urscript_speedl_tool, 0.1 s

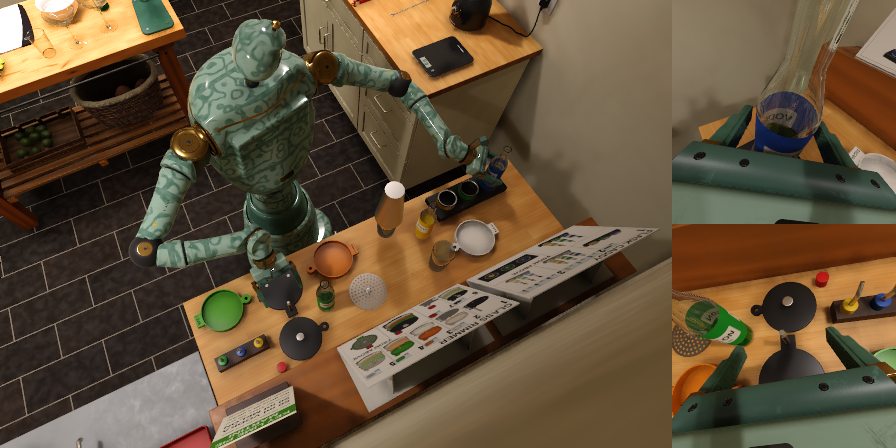R -170 1315 402, 33 77 -54, -85 -1 -53, 110. L 585 1326 858, 90 34 -27, -28 1 -96, 84. Base. Camera 1444, 0 90 44, 100 0 0

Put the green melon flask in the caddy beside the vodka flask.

speedl(in_tool([0.000, 0.000, 0.000, 0.00, 0.00, 0.00]), a=5) # right
rq_move(0) # right
speedl(in_tool([0.007, 0.010, -0.100, 0.00, 0.00, 0.00]), a=5) # left
rq_move(61) # left
set_base([0.000, 0.000, 0.00])
